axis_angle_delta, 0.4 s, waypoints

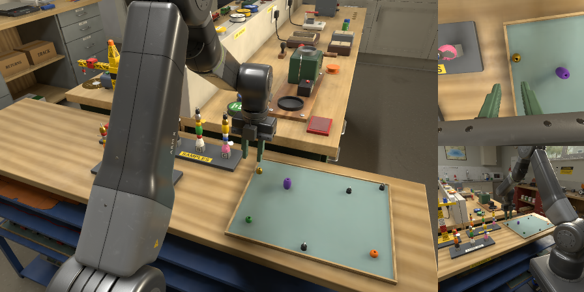R 594 106 92, -1 0 -100, 24 -97 -1, 31. Base. Camera -19 -256 624, 64 50 -58, 60 -80 -3

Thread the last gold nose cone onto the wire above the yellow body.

position: 3.5 -0.5 -2.9; rotation: -0.21 -0.98 0.00 0.6
base: 0.0 0.0 0.0
